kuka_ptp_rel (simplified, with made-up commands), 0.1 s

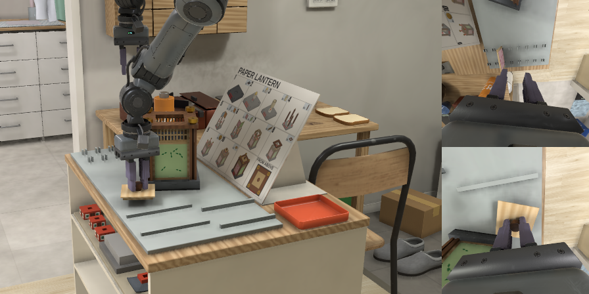R joints 60 11 -127 91 -48 -30 77, 255 -62 817, 0 0 -100, -100 -3 0, 20. L joints 85 57 -115 118 -65 -16 -137, 362 287 1023, 0 0 -100, -96 26 0, 35. Torso joints 779. Base. Camera -182 -1397 1362, 42 85 -31, 90 -44 2

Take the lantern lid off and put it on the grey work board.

R: PTP_REL {A1 -1.00, A2 0.36, A3 0.97, A4 -0.82, A5 -0.06, A6 -0.38, A7 -1.30}
R: GRIP(0.2)
